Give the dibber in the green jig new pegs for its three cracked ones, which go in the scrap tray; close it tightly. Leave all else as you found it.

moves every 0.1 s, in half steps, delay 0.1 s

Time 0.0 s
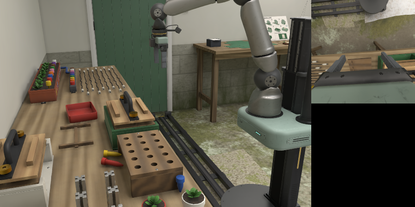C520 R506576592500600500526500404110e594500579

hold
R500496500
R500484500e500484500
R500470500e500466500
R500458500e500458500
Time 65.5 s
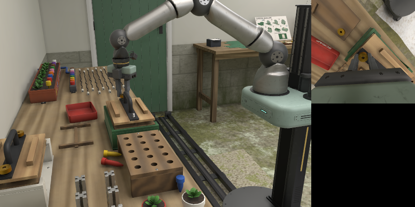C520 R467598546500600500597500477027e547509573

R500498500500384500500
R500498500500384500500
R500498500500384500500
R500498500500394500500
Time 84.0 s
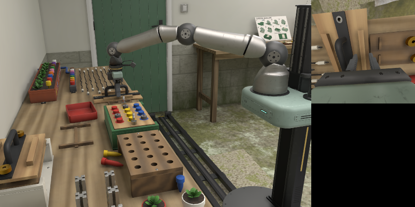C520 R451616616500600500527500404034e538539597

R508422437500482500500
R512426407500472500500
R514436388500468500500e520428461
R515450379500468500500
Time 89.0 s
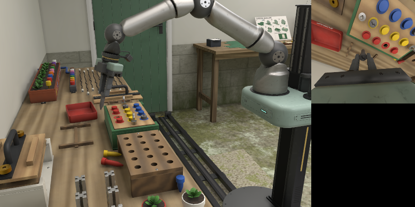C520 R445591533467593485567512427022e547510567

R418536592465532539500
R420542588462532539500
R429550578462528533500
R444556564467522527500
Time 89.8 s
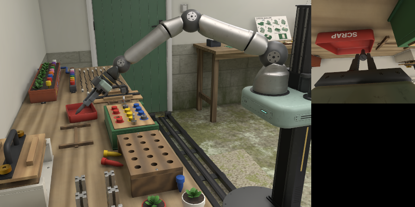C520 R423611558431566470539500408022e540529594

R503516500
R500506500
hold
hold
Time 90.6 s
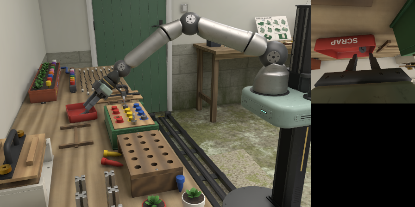C520 R423613558431566470539500408036e540531594

hold
hold
hold
hold
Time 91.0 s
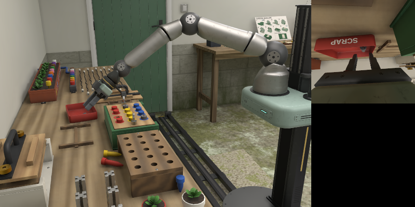C520 R423613558431566470539500408036e540531594

R507484502
R514468501
R520458489
R525462467500502497500
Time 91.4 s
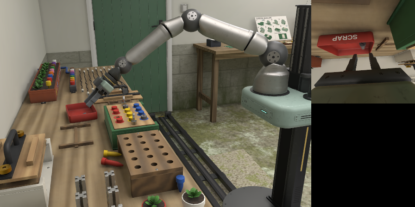C520 R426608557431566470539500408036e542525594

R533468432502506493500
R540474403503510487500
R542482386502514483500
R541486382502518480500
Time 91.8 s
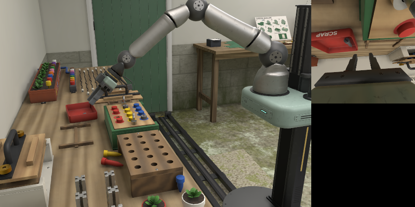C520 R433602541434571475534498406036e545514580

R537490380502520480500
R537490380503520482500
R538494379505520483500
R537496377505520483500
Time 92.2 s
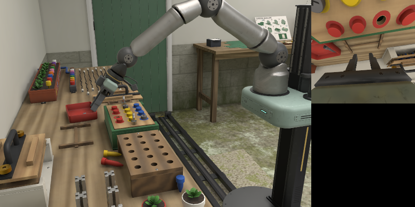C520 R442600511443581486517496402036e553510540

R537496377505520483500
R538498379506520485500
R537498377507520487500
R534498380506518488500
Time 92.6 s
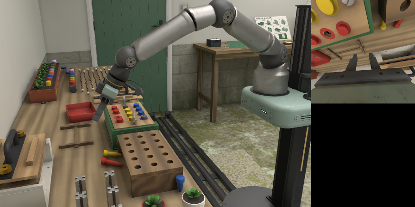C520 R450599484451587498502499400036e559520518

R532498384502512493500
R529500394500506497500
R522500420
R514500450
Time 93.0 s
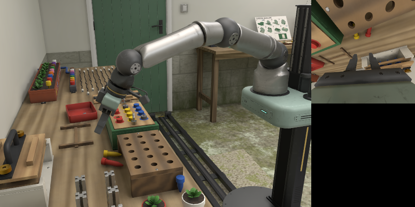C520 R457599461455589502495500400036e559535508

R505498478
hold
hold
hold
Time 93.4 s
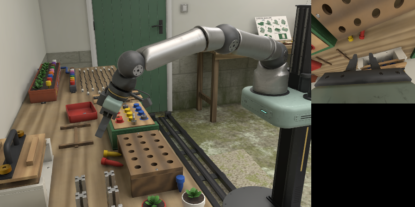C520 R458598458454589502496500400036e559537507

hold
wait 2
R500518500
R500538500
R500558500
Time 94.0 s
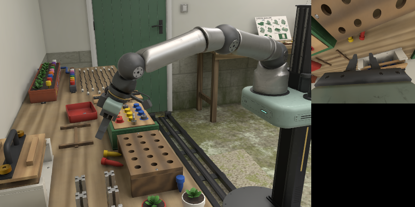C520 R458601458454589502496500400036e559537507

R500566503
R500564503
R500556500
R502544499
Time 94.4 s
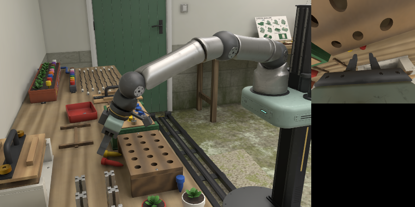C520 R458616459454589502496500400036e558544506

R500538500
R500528500
R500522500
R500512500
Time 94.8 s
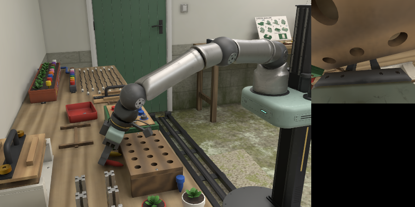C520 R458623459454589502496500400036e558547506

R500504500500500500483
hold
hold
hold
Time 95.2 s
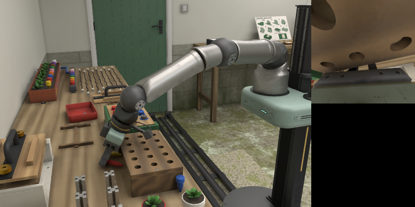C520 R458624459454589502496500400023e558548506

hold
R500498500500500500494
hold
R500500500
hold
R500498500
R493490501500500503500
R484478500501500507500
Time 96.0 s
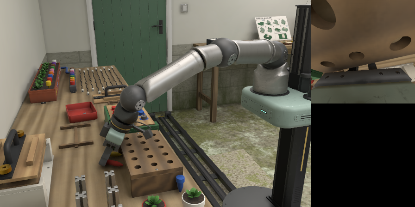C520 R458623459454589502496500400023e558548506

R480468501502500512500
R477460500500502516500
R480452501498508517500
R486446501498512517500
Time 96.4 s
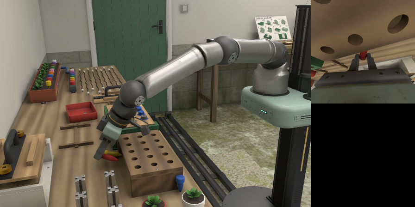C520 R453615459446584503494499400023e559545505

R503440500496522514500
R524438501492534506500
R552446501490546498500
R575458501490556490500
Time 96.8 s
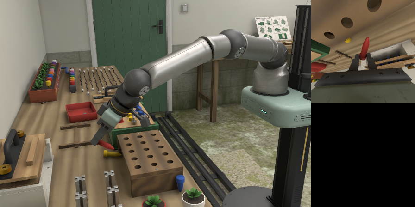C520 R456602459441580511474494404023e566538500

R592474500490562485500
R601490500490564482500
R602506499495562484500
R598516500499560486500
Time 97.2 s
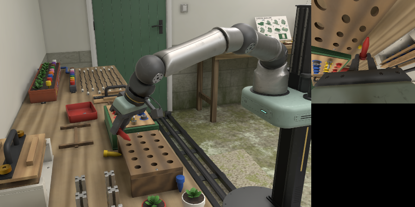C520 R473597459456586526437491423023e571536497

R582524500500548487500
R564528499502536490500
R546528499502526493500
R531526500502518496500
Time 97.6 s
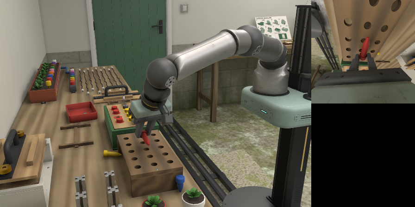C520 R491602459476589538413497451023e574538494

R518522500502510496500
R507518499502504499500
R501510502
R503502500
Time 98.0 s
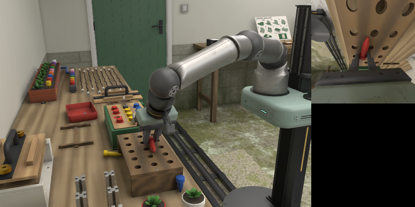C520 R496607459481589541409500459023e575541493

hold
hold
R500502500500500500517
hold
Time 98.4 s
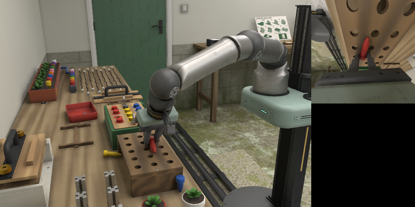C520 R496607459481589541409500459029e575541493

hold
hold
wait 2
R502492496490502498500
R502486493478502495500
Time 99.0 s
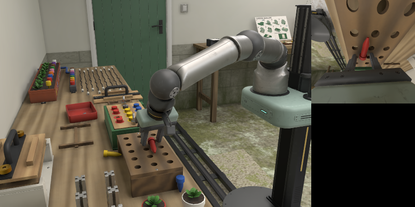C520 R496607458482590539409499460040e575539493

R502486496460506492500
R502492499447508489500
R501494502440508487500
R501498502436508485500
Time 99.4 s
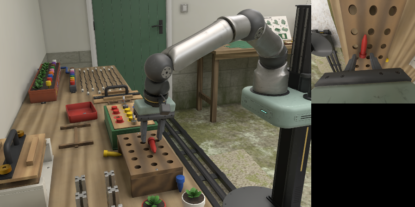C520 R497605458491599504406493466040e575520502

R500500503436510482500
R500500503438510481500
R500500503438508481500e450470582
R500500503440508480500
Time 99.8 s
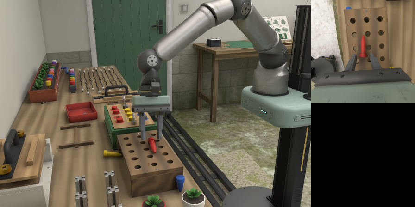C520 R497605459503591458403492476040e566509519

R498500501440506480500
R498500504441506478500
R498500504454504481500
R498500501467502488500
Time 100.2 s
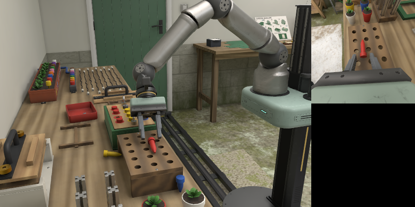C520 R496604459512565425401499483040e554511536

R499502498482500494500
R498500501
R500500500499500498500
hold
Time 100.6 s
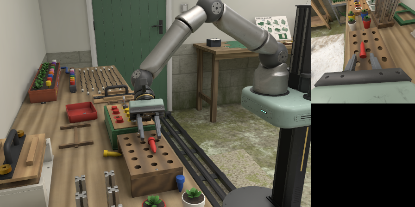C520 R496604459513559420401500484040e551513539

hold
R502504493
R503508487
R503508485
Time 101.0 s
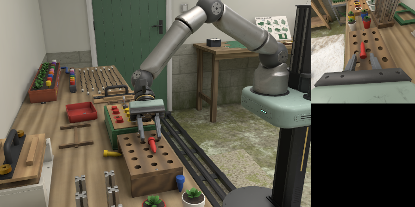C520 R497605458513559420401500484040e551514539

R501506489
R501504494
R500502500500500500478
hold
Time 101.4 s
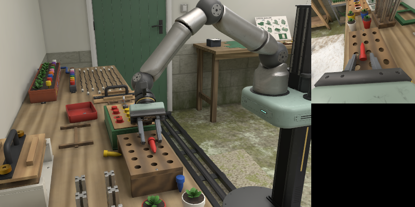C520 R497606456513559420401500484040e551515537

hold
hold
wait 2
R500482500
R498464501501500502500
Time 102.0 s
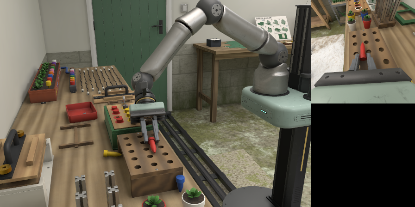C520 R497606456513559420401500484022e551515537

R493450513508496509500
R484444528519492520500
R471440550536486538500
R457444571552480551500
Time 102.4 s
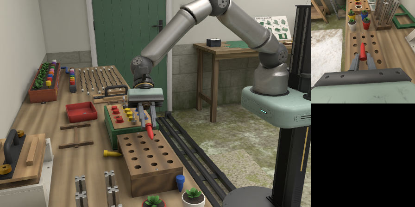C520 R494594461509568427403491479022e556508538

R447448590561472556500
R440454600567468557500
R435466607571466553500
R433476611575466548500
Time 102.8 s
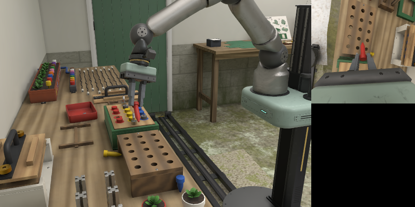C520 R480583484483594471423469444022e570497531

R435490610577466541500
R440498603576466533500
R449510586567472525500
R462520567551480518500
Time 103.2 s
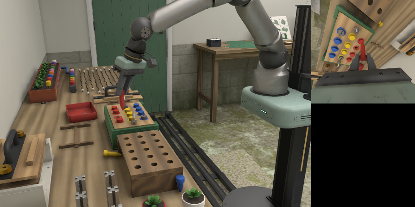C520 R469581504462592511444487418022e573499524

R476526540529490510500
R491528518513496503500
R497518505
R498506501
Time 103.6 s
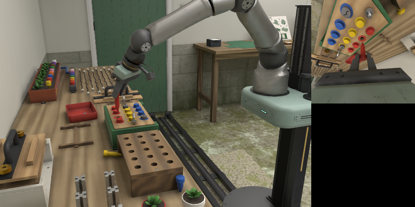C520 R464587512455586526451500413022e573504518

hold
hold
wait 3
R502510499
R502518499
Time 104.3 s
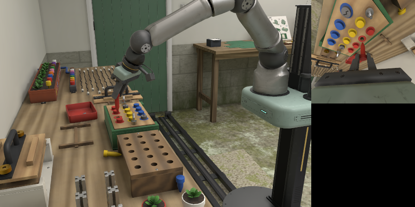C520 R464587512455586525451500413022e572505517

R500522500
R501520502
R501518502
R500516500
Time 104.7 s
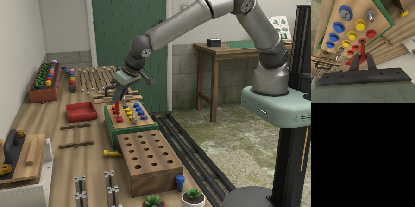C520 R464591512456586525451500413022e572506517

R500518500
R500520500
R500524500
R500526500499500498500
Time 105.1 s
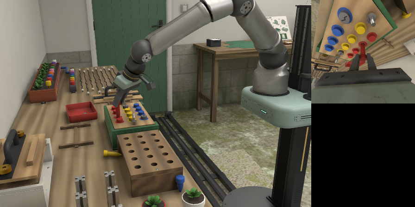C520 R464596512456586525451500413022e571508516

R500526500490500485500
R502524499481500467500
R502524499476500458500
R503524497476500458500
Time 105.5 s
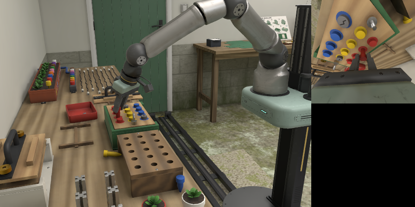C520 R464601512470594517450500413022e560511524

R503524497477500459500
R502522499477500462500
R502514499484500477500
hold
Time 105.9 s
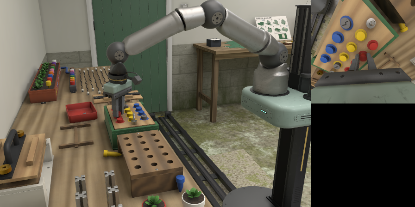C520 R465606512497600502450500413022e550520533

hold
R502500499
R502500499500500500511
hold
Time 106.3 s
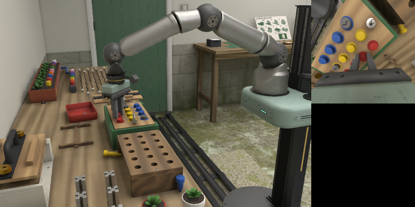C520 R465606512500600500450500413024e549521534

hold
hold
hold
hold
R500482500
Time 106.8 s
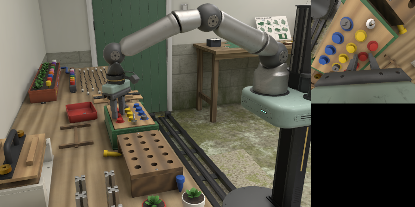C520 R465606512500600500450500413033e549521534

R503464500
R523458497
R549462491
R581468483
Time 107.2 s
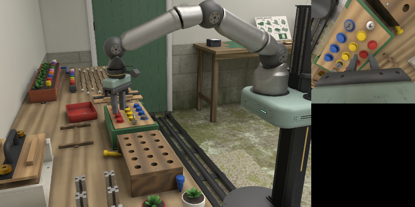C520 R467600511500600500450500413033e551516534

R602480479e574418483
R587490483
R554496490
R524500498
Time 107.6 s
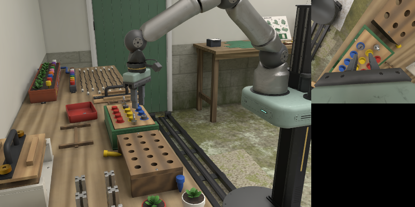C520 R487595507499600500450499413033e567499532

hold
hold
hold
hold
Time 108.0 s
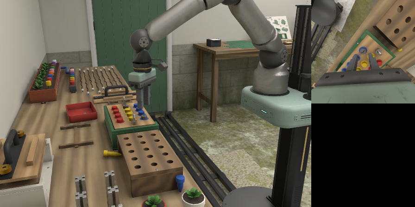C520 R489595507499600500450500413033e568498532

hold
hold
R500514500
R500530500
R500540500
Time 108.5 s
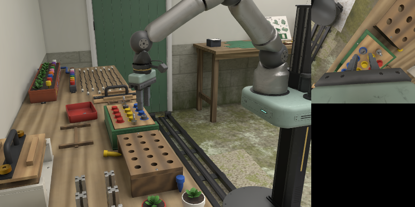C520 R489599507500600500450500413033e567500531

R502540499
R500534500
R500526500
R500514500
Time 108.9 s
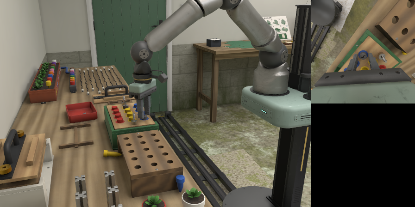C520 R489606507500600500450500413033e565502530

R502504499500500500485
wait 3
R500500500500500500496
hold
hold
R500482500
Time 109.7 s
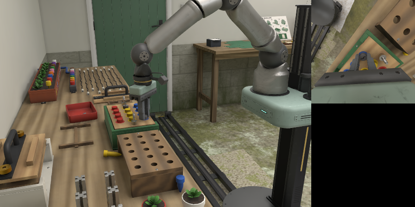C520 R489607507500600500450500413022e564503530

R498464501
R497452503
R492450506
R471454524500496503500
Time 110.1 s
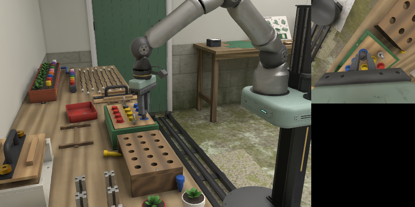C520 R489599507500600500450500413022e567499532

R449462544498490507500
R424472565492478519500
R405478577490464532500
R398486583492458540500
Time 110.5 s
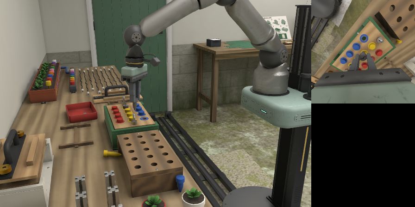C520 R475591519489599495463492408022e563498541

R396496582494456543500
R398506583497458544500
R398516583499460547500
R399526582502460547500
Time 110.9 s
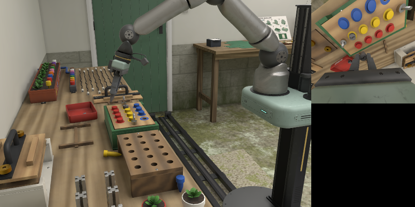C520 R455590535465593485494482402022e558499554

R402532580505462547500
R404542575506466549500
R408548574508470548500
R417556573507478533500
